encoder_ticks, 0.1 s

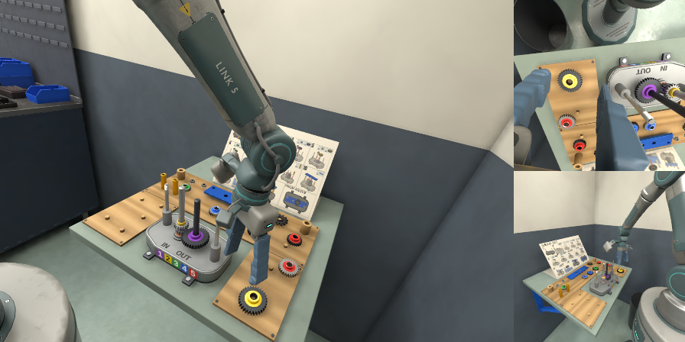R joints 60 22 118 6 45 -20, 266 -368 119, 2 12 -99, 70 71 10, 73. Torso joints 198. Base. Camera -104 -390 503, 89 0 -45, 8 -98 16
2728,2297,3393,2117,2565,1824,73,198,0,0,2048

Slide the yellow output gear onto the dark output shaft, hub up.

2752,2366,3384,2140,2460,1877,73,198,0,0,2048
